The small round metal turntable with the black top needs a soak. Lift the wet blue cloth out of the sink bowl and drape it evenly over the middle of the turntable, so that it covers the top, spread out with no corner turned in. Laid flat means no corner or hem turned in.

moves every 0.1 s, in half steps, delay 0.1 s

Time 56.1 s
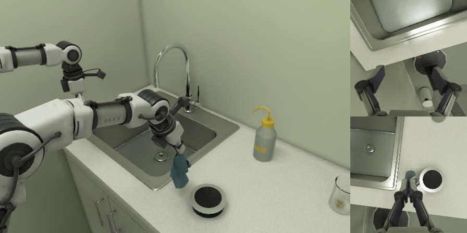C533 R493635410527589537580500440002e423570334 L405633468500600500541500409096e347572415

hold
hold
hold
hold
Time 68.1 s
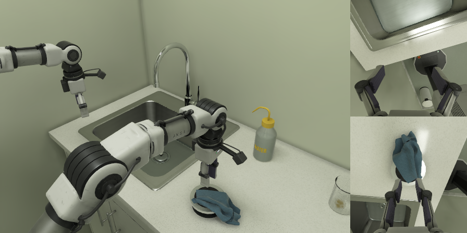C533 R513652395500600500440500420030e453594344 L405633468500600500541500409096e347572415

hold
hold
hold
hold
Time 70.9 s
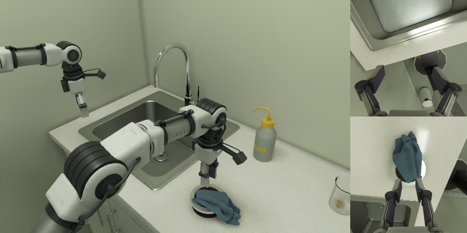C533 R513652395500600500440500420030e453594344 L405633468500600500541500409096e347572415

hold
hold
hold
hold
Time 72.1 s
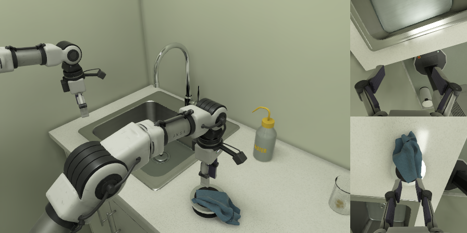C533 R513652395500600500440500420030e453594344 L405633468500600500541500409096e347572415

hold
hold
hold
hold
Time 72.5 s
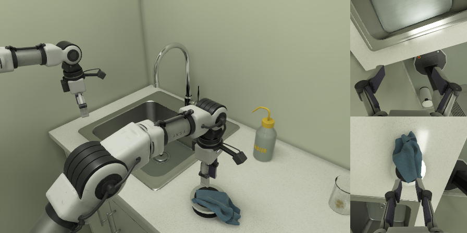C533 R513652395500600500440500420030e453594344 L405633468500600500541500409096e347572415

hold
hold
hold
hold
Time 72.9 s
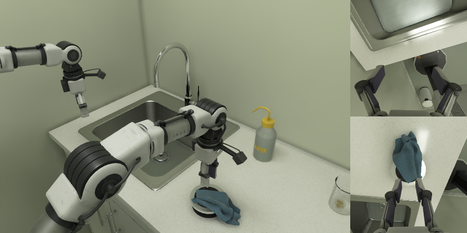C533 R513652395500600500440500420030e453594344 L405633468500600500541500409096e347572415

hold
hold
hold
hold
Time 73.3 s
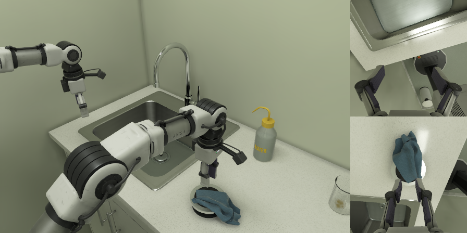C533 R513652395500600500440500420030e453594344 L405633468500600500541500409096e347572415

hold
hold
hold
hold
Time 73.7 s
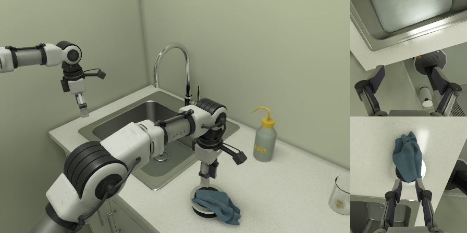C533 R513652395500600500440500420030e453594344 L405633468500600500541500409096e347572415

hold
hold
hold
hold
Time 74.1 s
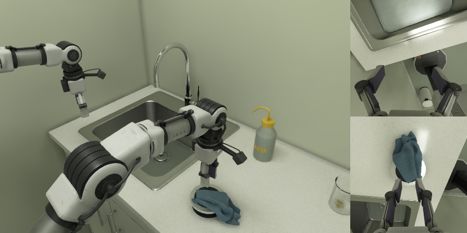C533 R513652395500600500440500420030e453594344 L405633468500600500541500409096e347572415

hold
hold
hold
hold
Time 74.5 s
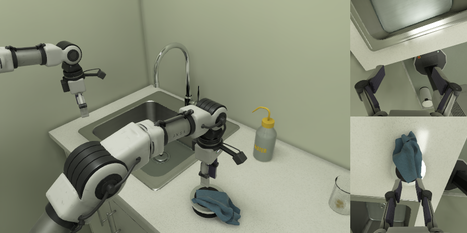C533 R513652395500600500440500420030e453594344 L405633468500600500541500409096e347572415

hold
hold
hold
hold
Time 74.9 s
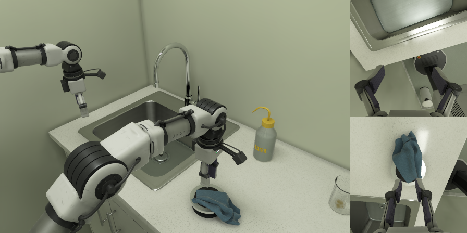C533 R513652395500600500440500420030e453594344 L405633468500600500541500409096e347572415

hold
hold
hold
hold
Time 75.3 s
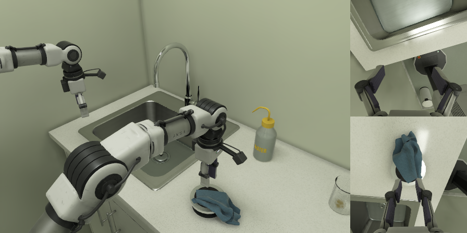C533 R513652395500600500440500420030e453594344 L405633468500600500541500409096e347572415

R496506494500500500484
R493516489
R492536482
R489552477
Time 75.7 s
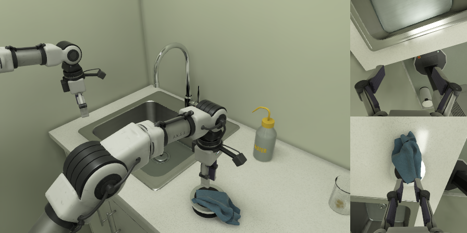C533 R513654394500600499440500420014e453592343 L405633468500600500541500409096e347572415

R491560479
R492558486
R494546493
R497532497
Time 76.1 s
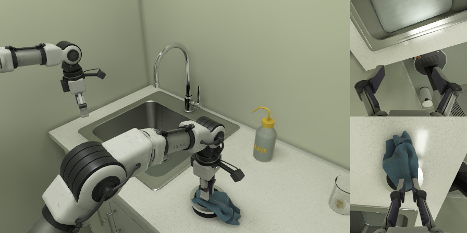C533 R512665391500600500440500420014e453592341 L405633468500600500541500409096e347572415

R498520499
R496514499
R496508499
hold
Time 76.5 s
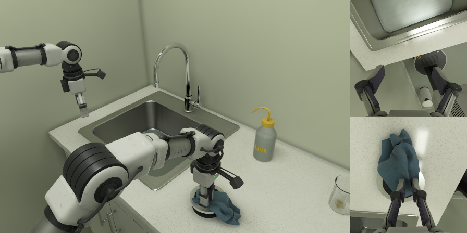C533 R512669391501600500440500420014e454592341 L405633468500600500541500409096e347571415

hold
R507516511497500501540
R514522520497500501540
R514524520497500501540
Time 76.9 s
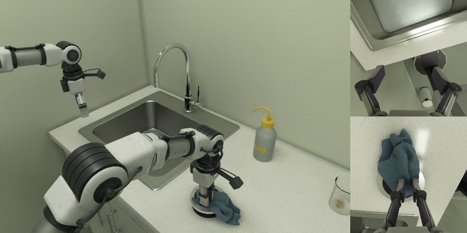C533 R512669392501600500440500420022e455595343 L405633468500600500541500409096e347572415

R507522509499500502540
R502516501500500500520
R499508497
hold
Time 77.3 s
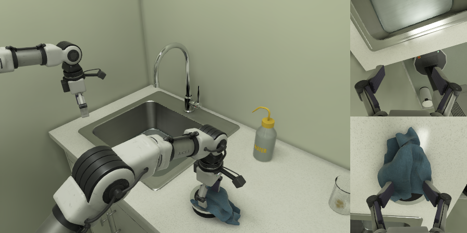C533 R514671394500600499440499420074e456597344 L405633469500600500541500409096e347572415

hold
hold
R498494499500500500490
R498480499500500500490
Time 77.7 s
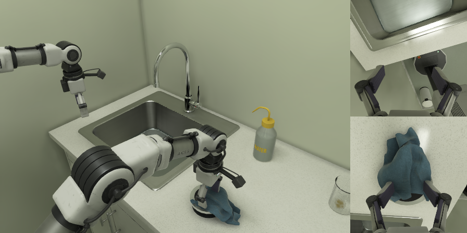C533 R514671394500600499440499420074e456597344 L405633468500600500541500409096e347572415

R498456499500500500490
R497434501500500500490
R494422504500500500462
R493422506
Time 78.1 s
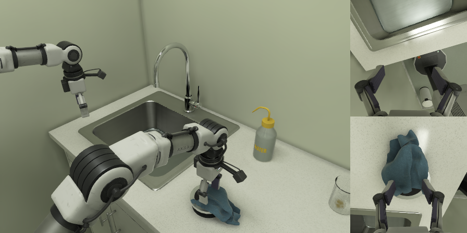C533 R514663394500600499440499420054e454595344 L406633468500600500541500409096e347572415

R494440504
R497460503
R497482501
hold
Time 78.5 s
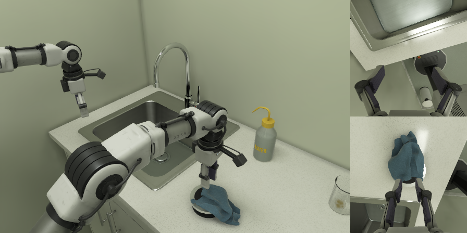C533 R514652395500600499440499420029e453594344 L405633468500600500541500409096e347572415

hold
R495512496500500500484
R491528497
R487554495
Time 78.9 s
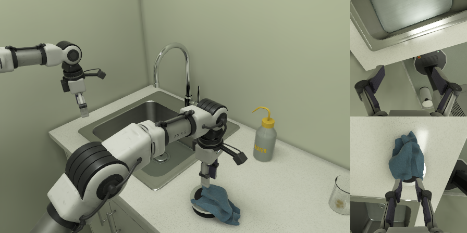C533 R513653395500600499440499420020e453594344 L405633468500600500541500409096e347572415

R487570495
R491566497
R494550498
R496534499
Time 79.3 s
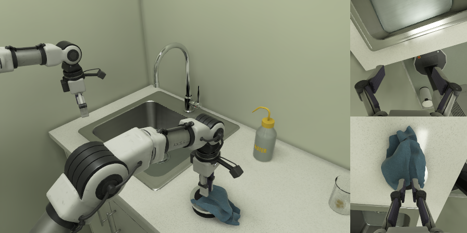C533 R512666395500600499440499420013e454595344 L405633468500600500541500409096e347572415

R497522497
R497510497
hold
hold
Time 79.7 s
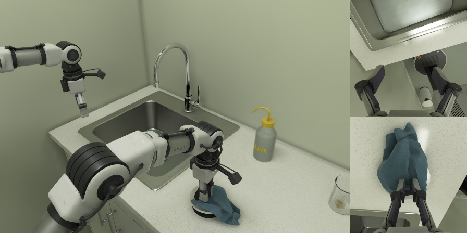C533 R511669395500600499440500420013e454595344 L405633468500600500541500409096e347571415

R500508500
hold
hold
hold
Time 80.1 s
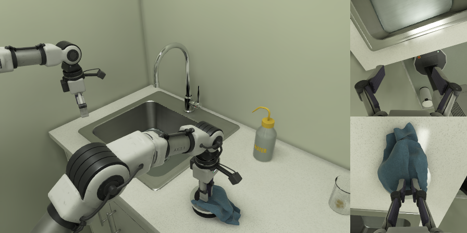C533 R512669395500600500440500420013e454595344 L405633468500600500541500409096e347572415

hold
R500516500497500501540
R503522503497500501540
R501524503497500501540
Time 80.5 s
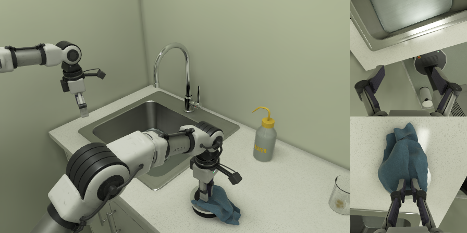C533 R512669395500600499440500420021e454596345 L405633468500600500541500409096e347572415

R500520500497500501540
R500514500498500499521
R498506499500500500500
hold
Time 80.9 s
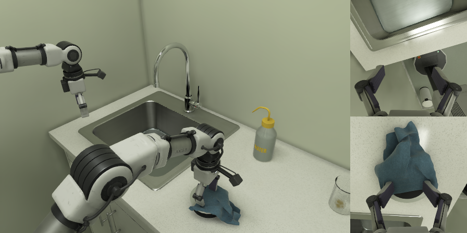C533 R512672396500600498440498420075e455597346 L406633468500600500541500409096e347572415

hold
hold
hold
R492502504
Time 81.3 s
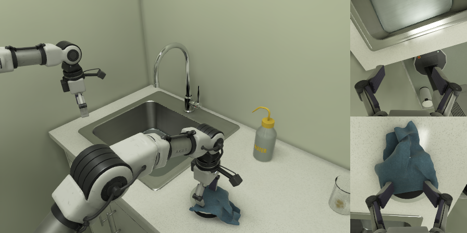C533 R512672396499600499440498420075e455597346 L405633468500600500541500409096e347572415

R486502510
R475502516
R469500521
R472502519
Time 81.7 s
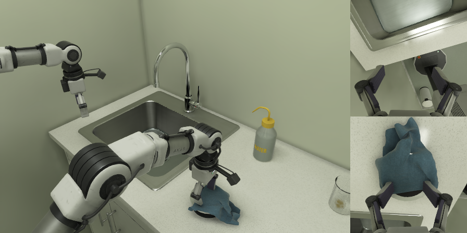C533 R510672398500600499440499420075e452596347 L405633468500600500541500409096e347572415

R477502515
hold
hold
R496502499
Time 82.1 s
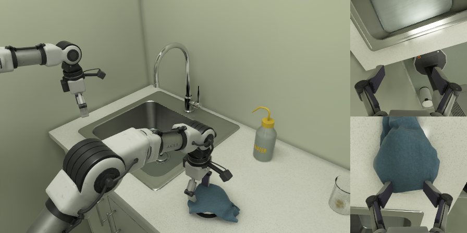C533 R506672400500600498440499420075e451595349 L405633468500600500541500409096e347572415

hold
hold
R496502499
hold
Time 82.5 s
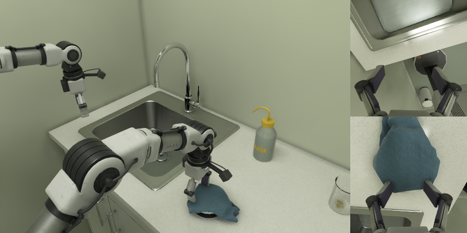C533 R506672400500600499440499420076e451595349 L405633468500600500541500409096e347572415

hold
hold
R498488499500500500490
R499476497500500500490
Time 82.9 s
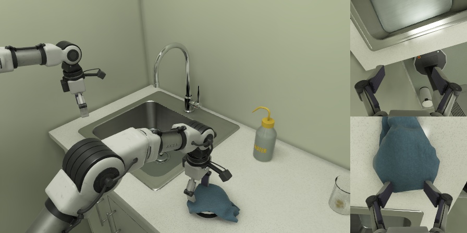C533 R506671400500600499440499420076e450595349 L405633468500600500541500409096e347572415

R504450495500500500490
R513430488500500500490
R524420481500500500462
R531426475
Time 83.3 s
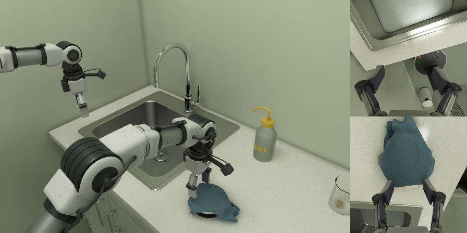C533 R508662399500600499440499420055e451593346 L405633468500600500541500409096e347571415

R527446478
R518464485
R507484492
hold
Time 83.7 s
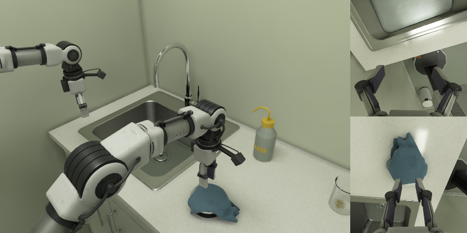C533 R513652396499600499440499420030e453594345 L406633468500600500541500409096e347572415

hold
R498498499
hold
hold
